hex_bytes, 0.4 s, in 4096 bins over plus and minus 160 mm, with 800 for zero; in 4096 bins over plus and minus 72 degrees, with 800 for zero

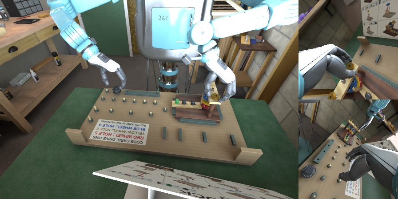R -157 365 515, 0 100 0, 95 0 -31, 52, tips 15 13 124, 24 80 125, 7 80 125. L 230 356 414, 0 100 -1, -84 0 54, 30, tips 15 -24 124, 24 -69 126, 6 -69 125. Base. Camera 1306, -2 66 75, 100 3 0

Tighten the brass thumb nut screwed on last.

8008008008008008007468008008008008008008008008008008008008067FE811C6F7FE7CF80080084E80080182D800800800800
